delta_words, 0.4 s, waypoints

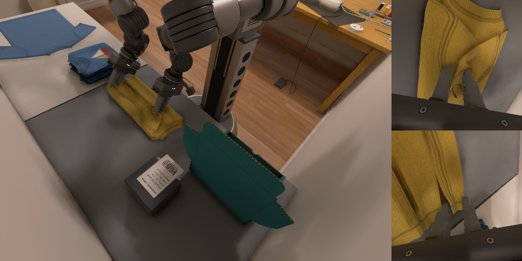R -284 600 624, -48 74 -46, -53 -67 -52, 18. L -82 595 506, -35 87 -35, -62 -49 -61, 20. Base. Camera 625, 8 82 57, 99 -10 0

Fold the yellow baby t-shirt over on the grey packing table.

R right 14 up 16 away 13 open 1 L right 11 up 19 away 11 tipaway 0 open 3
